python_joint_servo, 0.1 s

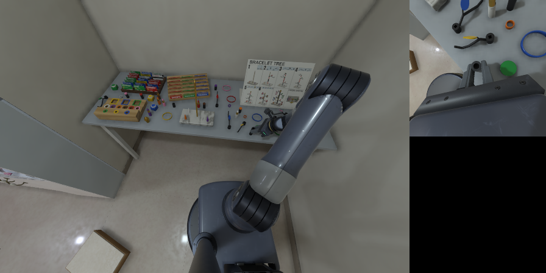R joints 36 54 91 54 48 -131, 499 -156 51, 36 48 -80, 80 -60 1, 19. Torso joints 510. Base. Camera 11 152 742, 54 -1 -84, -1 -100 0
arm.servo_j([0.634, 0.943, 1.596, 0.934, 0.844, -2.290])
arm.gripper.move(0.019)
torso.move(0.510)
base.move(0.000, 0.000, 0.000)

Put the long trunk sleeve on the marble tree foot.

arm.servo_j([0.634, 0.940, 1.593, 0.930, 0.847, -2.284])
arm.gripper.move(0.013)
